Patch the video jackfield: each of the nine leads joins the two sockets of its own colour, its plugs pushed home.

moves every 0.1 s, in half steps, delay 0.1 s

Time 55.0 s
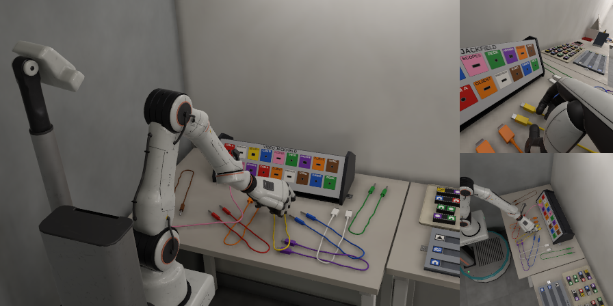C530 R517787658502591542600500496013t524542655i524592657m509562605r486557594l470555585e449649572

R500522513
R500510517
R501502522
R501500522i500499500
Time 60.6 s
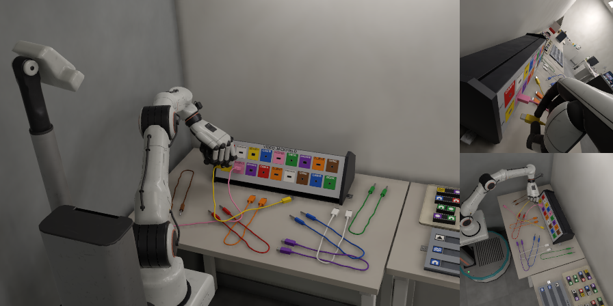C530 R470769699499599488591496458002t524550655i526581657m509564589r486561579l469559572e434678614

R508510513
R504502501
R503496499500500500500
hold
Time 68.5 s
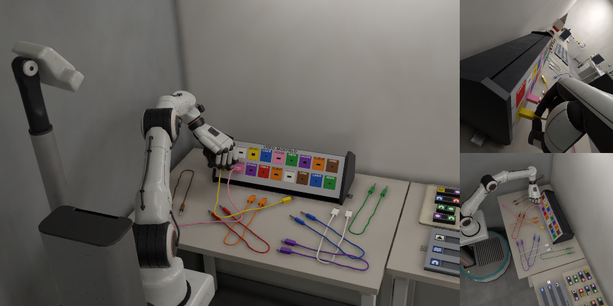C530 R471774702497600493591500459000t524556653i526578655m509562595r486559584l469557578e435681616

R500478494t501486502i498514501m500500507l501499506
R501470485503502499500t500495500r500500503l501499504
R511458476508506496500t500500499i500502500m500500502r500500502l500500502
R526452467515512495500i500498500
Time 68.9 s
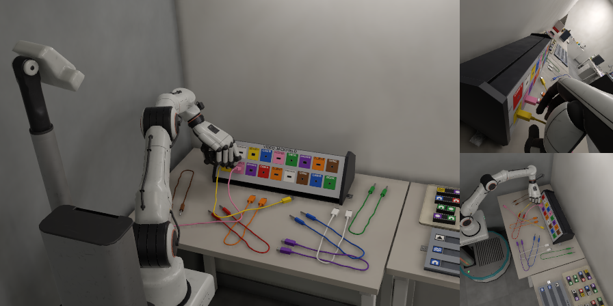C530 R471771701497600493591500459015t525541655i524593656m509561604r486557593l470555584e435679615

R550456454520520490500
R570466444524526487500i500498500
R583484438522528486500
R594500431519528488500
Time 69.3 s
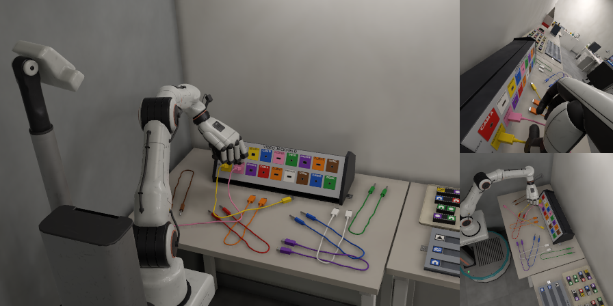C530 R481762693504600508585501447013t525542654i524592656m509561605r486557594l469555585e438666603

R596518432517528489500
R593530435514526490500
R590548438514524490500
R582560442516522491500
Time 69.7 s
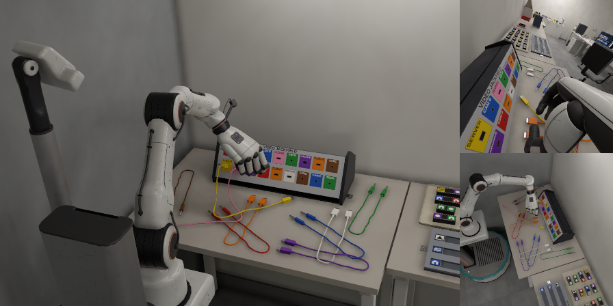C530 R503765680514597520572503431013t525542654i524591656m509561605r486557594l470555585e444660595

R566562451515520495500
R552558461512516496500
R534546476508510496500
R521532484504506499500
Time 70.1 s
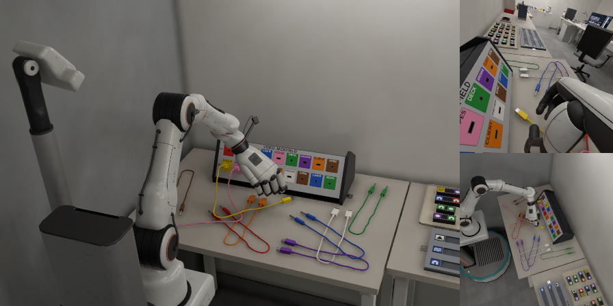C530 R519780669522593529561510421013t525542654i524591656m509561605r486557594l470556585e451661594

R507514492
hold
hold
hold
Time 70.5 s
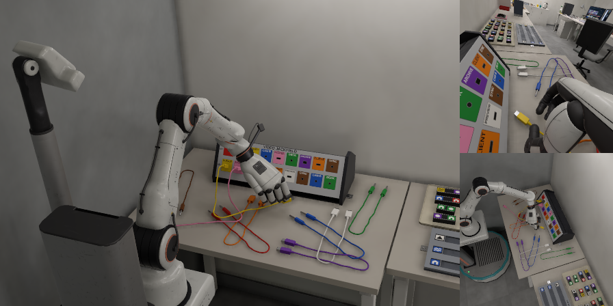C530 R521783668523593530559511420013t525542654i524591656m509561605r486557594l470556585e452662594

hold
R511504504500498500500
R524512511
R528524512501496498500
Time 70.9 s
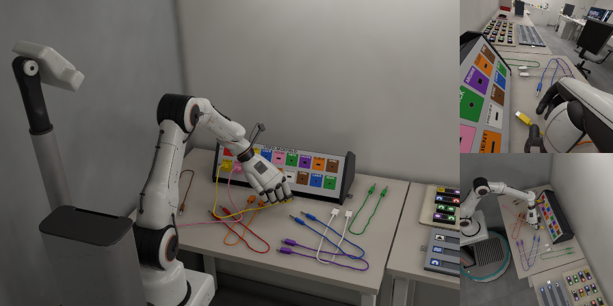C530 R524784670523593529560511421013t525542654i524591656m509561605r486557594l470556585e453663596

R524532511501496498500
R514534507
R506530502
R501520498
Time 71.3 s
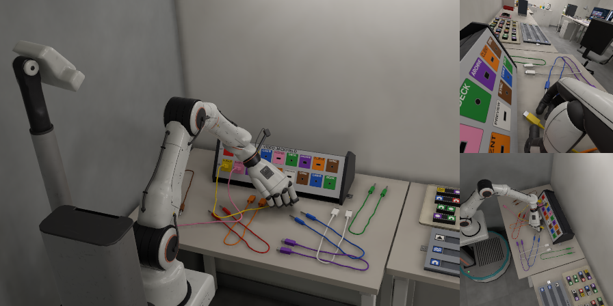C530 R527791671522593530561510422013t525542654i524591656m509561605r486557594l470556585e456667599

R499510497
R499504497
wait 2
Rt500504500i501496501
hold
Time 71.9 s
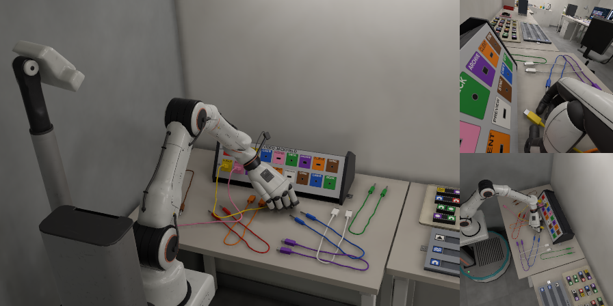C530 R527793671523593530562510422013t525542654i525591656m509561605r486557594l470556585e456668601

Ri500496500
Rt500503500i500495500
hold
Rt500503500i500496501
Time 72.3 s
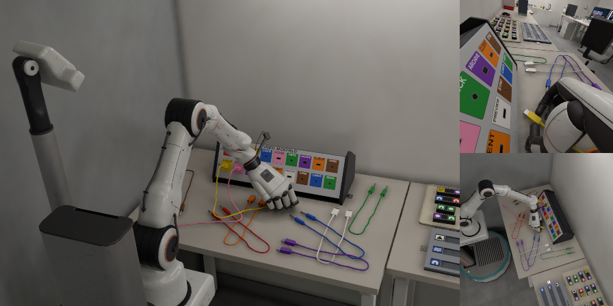C530 R527793671523593530562510422006t525546654i525586656m509561605r486557594l470556585e456668601

Rt500500499i500499500
Rt501504498i501496498m500500497r500500497l501500497
Rt501507496i502493496m500499495r500500496l501501496
Rt501509496i501492496r500500496
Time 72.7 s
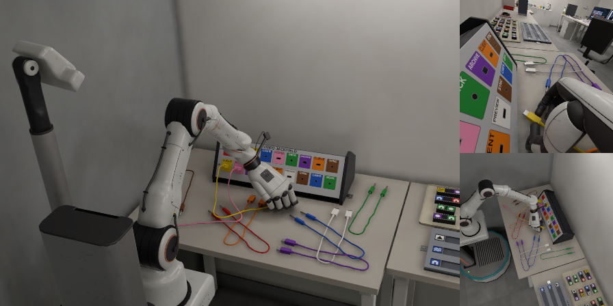C530 R527793671523593530561510422004t525547654i526583656m509562604r486557593l470556584e456668601

Rt500506498i500494498m500500495r500500496l501501496
Rt500502500i500497499m500500495r500500496
Rt501503500i501496499m500500496r500501496l501501497
Rt501504499i501495498m500500496r500501496l500501497
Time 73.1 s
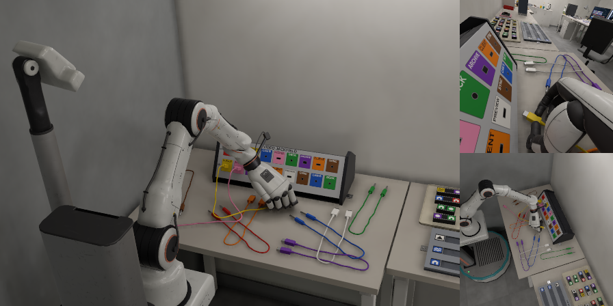C530 R527793671523593530562510422001t524549653i526582656m509561597r486557587l470557579e456668601

Rt501504499i500496499m500500496r500501496l500501497
R501498496t501505499i500495498m500500496r499501496l500501497
R501494490500502500500t501504499i501496498m500501497r499501496l500501497
R503492480500514500500t501503499i501497498m500502498l500501497
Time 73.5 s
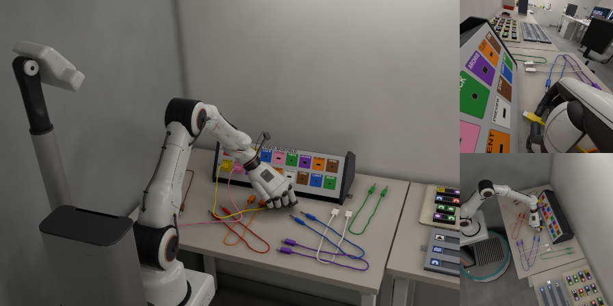C530 R527793671523593530562510422002t524549654i526582656m509561592r486558583l470558575e456668600

R507490468500530500500m500502498r500502498
R509494463500540500500t501504499m500502498
R508500465502540501500t501505499i501495498r500502499
R506504472500530500500t501506498i501494497
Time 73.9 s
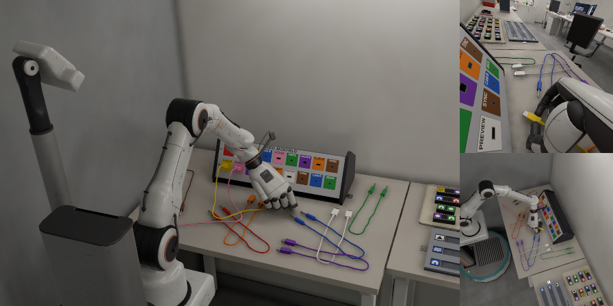C530 R529792665528593525545510411003t524549654i526582656m509564589r486560579l469559572e458669601

R503506480t501507498i501493497
R502506488500504500500t501505498i501494497
Rt501504499i500495498
Rt501502499i500496498
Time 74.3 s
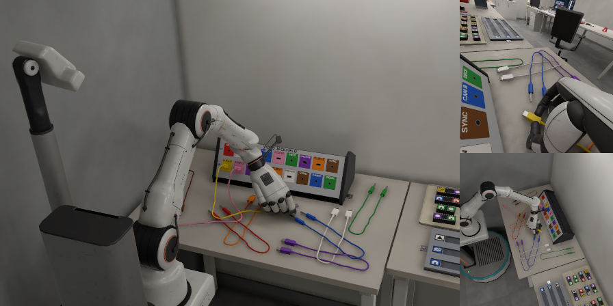C530 R530793661531593521533511406003t524549654i526582656m509564589r486561579l469559572e459670602

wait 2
Rt501504499
hold
R498498499
hold
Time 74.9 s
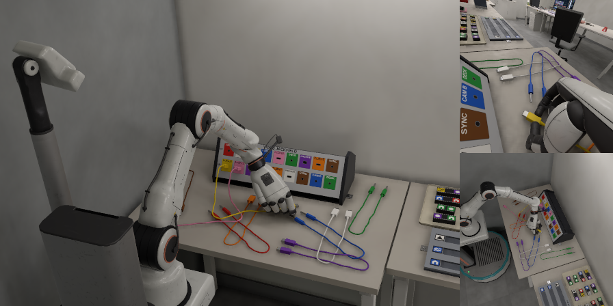C530 R530793660531593521533511406003t525548654i526582656m509564589r486561579l469559572e459670602

hold
hold
Rt500502499i500498499
Rt500500499i500499500
Rt500499500i500501500
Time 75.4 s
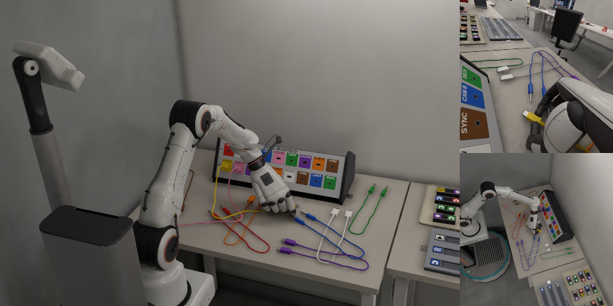C530 R530793661531593521533511406004t524548654i526582656m509564589r486561579l469559572e459670602

Rt500498500i500502500
Rt501498500i500503500
Rt500497500i499503500
Rt500495500i499507500m500498506r500498505l501498505
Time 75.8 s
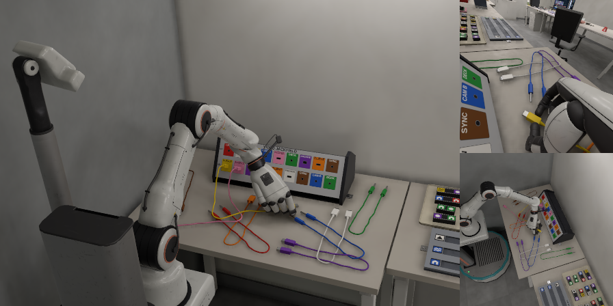C530 R530793661531593521533511406008t525545654i525585656m509564589r486561579l469559572e459670602

Rt500497500i499508500m500497510l500498505
Rt500498501i499507501m500497511r500498510l501498508
Rt500500501i499505501m499500509l501498506
Rm499501506r500500505l500500504
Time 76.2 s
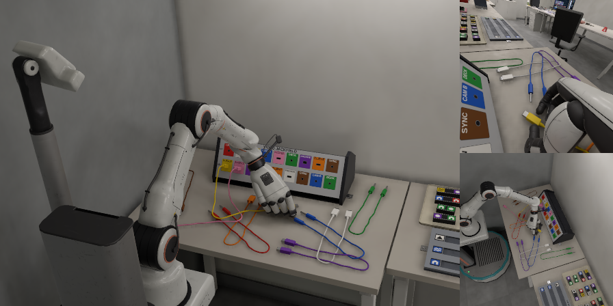C530 R530793661531593521533511406013t524542654i525592656m509561600r486558588l469557579e459670602

Rm500501504r500500503l500500502
Rr500500503l500500502
Ri500500502
Rr500499502l501500502
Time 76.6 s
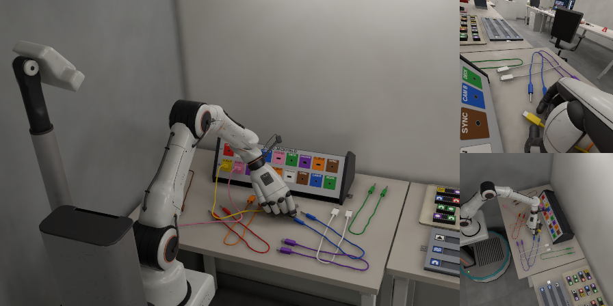C530 R530793661531593521533510406014t524542655i524593656m509562605r486558592l469556583e459670602

R499496497t500498500i500502501l501499501
R500488500i499503501
R498470499500498500500i499502500
R496448501500496500500i500499499
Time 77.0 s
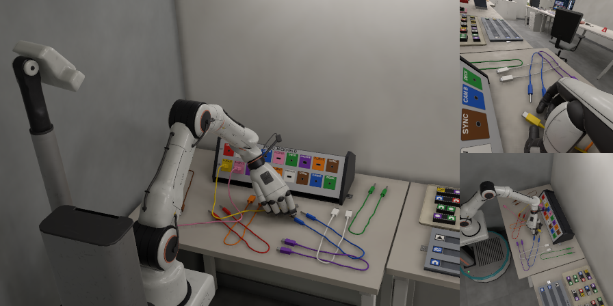C530 R530790661531593521533510406017t524541655i524595657m509562605r486557594l470555584e458669600

R484440503498482499500
R467448510492460497500
R447462517492446497500i500499500
R432470525496438499500
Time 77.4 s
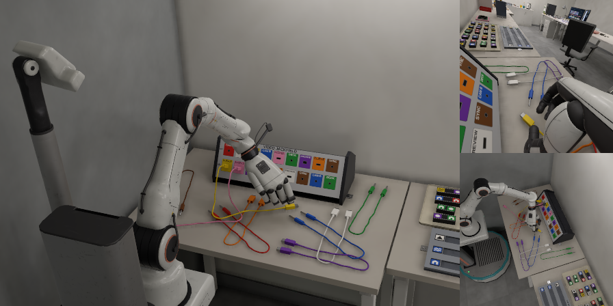C530 R522779663526593525557507418016t524540655i524594657m509562605r486557594l470555584e451660592

R428484524501436503500
R429504522506436506500
R443518518509446512500
R467526510510464514500
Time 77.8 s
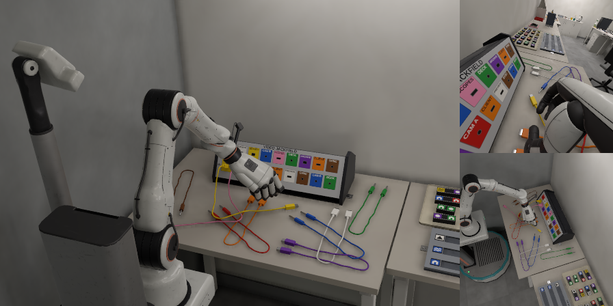C530 R508778668511593535585510449016t524540655i524594657m509562605r486557594l470555584e445653584

R487522502509482512500
R496512499504494506500
hold
hold
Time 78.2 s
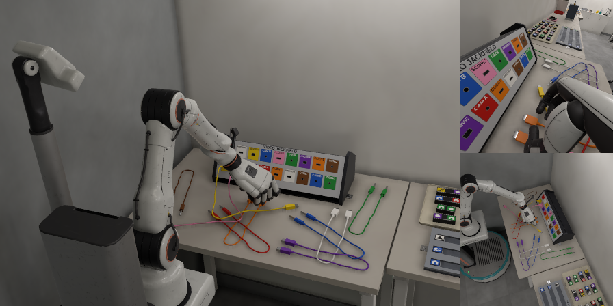C530 R504782670500592540590517461016t524540655i524594657m509562605r486557594l470555584e445652580

hold
hold
R505512498
R509528499
R510540497
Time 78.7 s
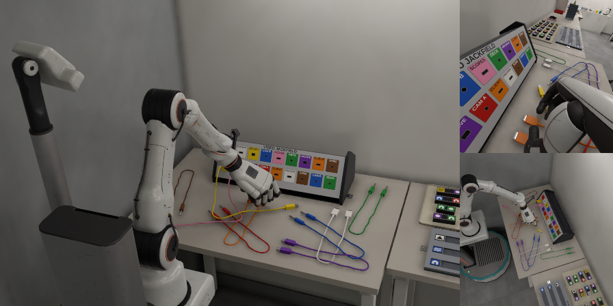C530 R505784670500592539590517460016t524540655i524594657m509562605r486557594l470555584e446652581

R510542497502500501500
R505532498
R501518496
hold
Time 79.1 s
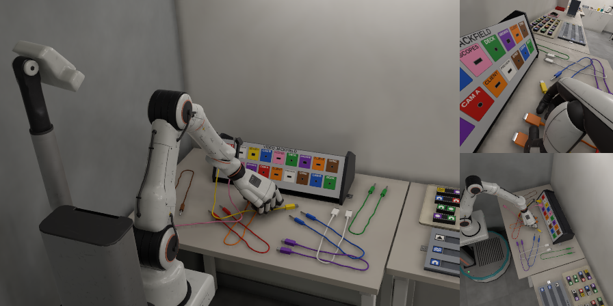C530 R507792670500592540590517461016t524540655i524593656m509562605r486557594l470555584e449655586

R499504497
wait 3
R501504498t500503499i500498500m500500499r500500499l500501499
R506504496497500497500t501506498i501495499m500500496r500500496l501501497
R511506493496500492500t501510496i502492497m500500495r500500496l501501496
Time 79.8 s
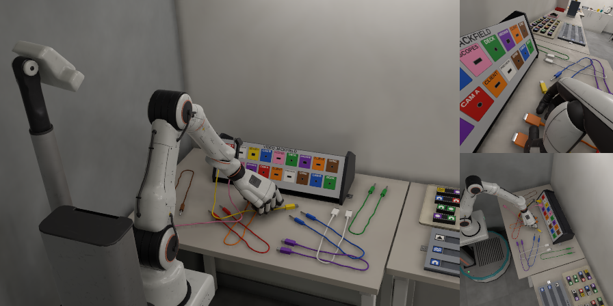C530 R507792670500592540590517461015t524541655i525592655m509562605r486557594l470555584e449655586

R513504492495500490500t500509497i501492498m500500495r500500496l501501496
R515502488496502488500t500505499i500496499m500500495r500500496l501501496
R516502491496500488500t500504500i500496500m500500496r500500496
R516504491494500487500m500500496r500501496l500501497
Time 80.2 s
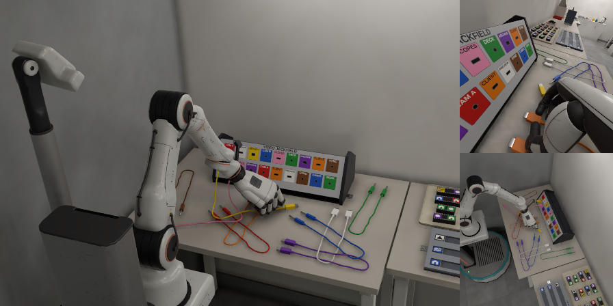C530 R510793668507593537591509460005t525548652i525586654m509562598r486557588l470557579e449656588

R513504492495500490500t499503500m500500496r499501496l500500497
R510506495497500490500i500498500m500500496r499501496l500501497
R506506496t499501500m500501497l500501497
R501504496499502497500t499501501i500499501m500501499r500502499l500501499
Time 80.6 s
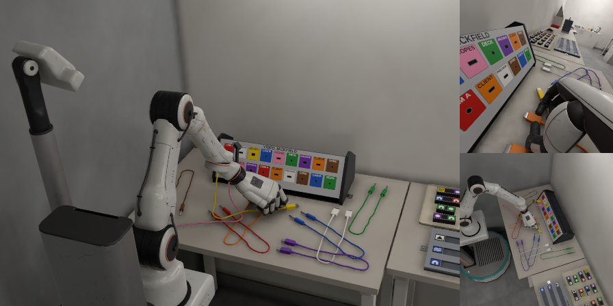C530 R513793667513593534592502460004t525548653i525586655m509562593r486558583l470558575e449657590

Rt500501501m500501502r500502501l500500501
Rt500501501i500500501m500500504r500501503l501499503
Rm500499505r500499504l501498504
Rm500499505r500499504l501498504
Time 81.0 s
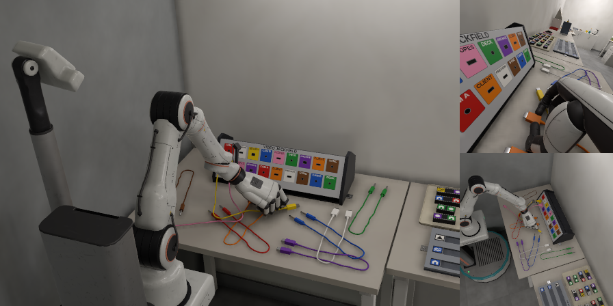C530 R514793666514593534592501460006t525547654i525586656m509563594r486559584l469558575e449658590

Rt500504499i501497499
Rt500508497i501493497m500501499r500500499l500501500
Rt500510496i501491496m500500496r500501496l500501497
R501502498m500500496l501501497
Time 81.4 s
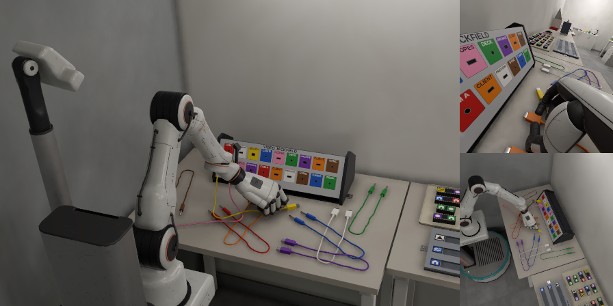C530 R514793666514593534591500460005t525548654i526585656m509562598r486558587l470556579e449658590

Rm500500496r499501496l501501497
Rm500501496r499501496l500501497
hold
Rm500501497r500502498l500501498
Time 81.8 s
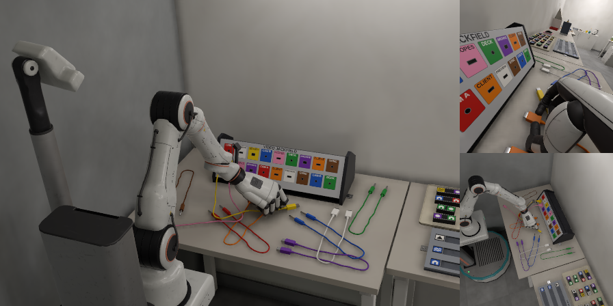C530 R514793667514593533591500460005t525548653i525585655m509563591r486560581l469558574e449658590

Rt501510497i502490496
R501498498t501514495i502486494m500501499r500501499
R501492498t502515494
R501476498498500499500t502516494i503485493
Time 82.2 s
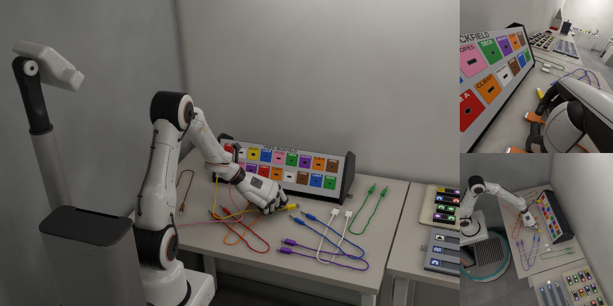C530 R514793666514593533591500460005t525548654i525585656m509564589r486561580l469559573e449658590

R500460500496502501500t501513495i502488494m500500499
R501446504489504502500t501508497i502492496r500501498l500501499
R501436509480504503500r500501499
R501436515472504507500t501510496i502490496
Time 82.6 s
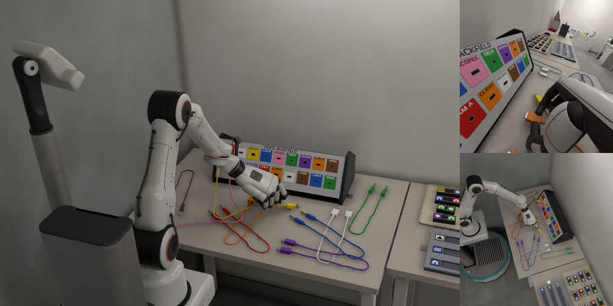C530 R514784667514595527591498458005t525549654i525585656m509564588r486561579l468560572e447655587

R501442522466504511500t501512495i502488494
R503448529462502516500t501513494i502487493
R504454531463498521500t501515494i502485493l501499501
R505464529469496521500t502516493i503484492
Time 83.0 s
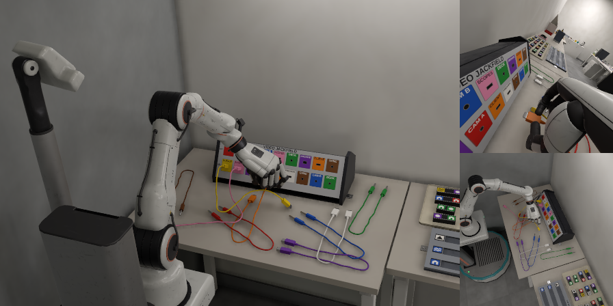C530 R514773670507600506590496457005t525549654i526585656m509564588r486562579l468560572e448659592

R506476525477494517500
R506488519485496512500
R506498513494498506500
R504500506499498504500
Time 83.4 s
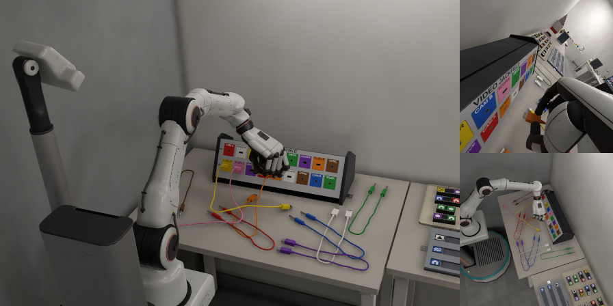C530 R514768675494599486592500460004t524549654i526585657m509564588r486562579l469559572e453668602

hold
hold
hold
hold
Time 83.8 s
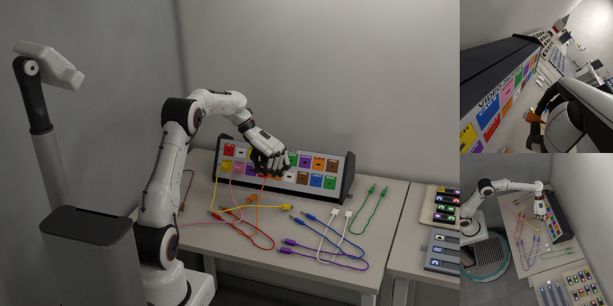C530 R515768676493599486592501461004t524549654i526585657m509564588r486562579l469559572e453668602

hold
hold
R504506512497504497500
R508514526495508496500
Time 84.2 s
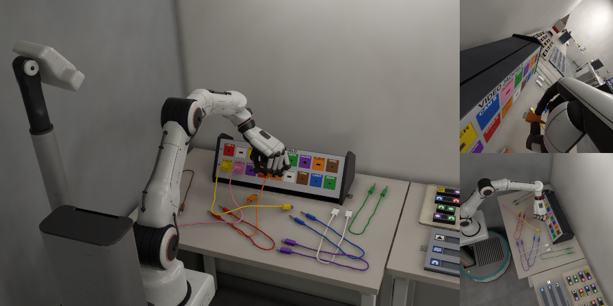C530 R515768676493599486592501461004t524549654i526585657m509564588r486562579l469559572e453668602

R510520533495508496500
R509518529495508496500
R505510515
hold
